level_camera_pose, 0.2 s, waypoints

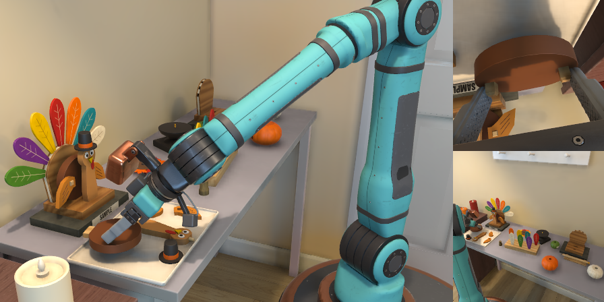R -204 492 827, -70 70 10, -17 -3 -99, 87. Base. Camera 556, 1 37 93, 100 -2 0
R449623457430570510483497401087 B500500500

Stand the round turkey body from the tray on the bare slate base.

R455600487425565513443446438077
